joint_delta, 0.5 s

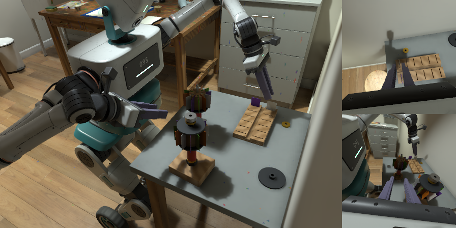R joints 145 97 -117 137 -44 63 -31, 306 -158 184, 21 81 -54, 97 -25 0, 36. L joints 131 42 -124 106 -85 65 60, 544 213 88, 43 0 -90, 1 -100 0, 20. Torso joints 199. Base. Camera 686 -653 652, -44 65 -61, 86 51 -7

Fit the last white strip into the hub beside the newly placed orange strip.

L475504486519461475528500 B500500500
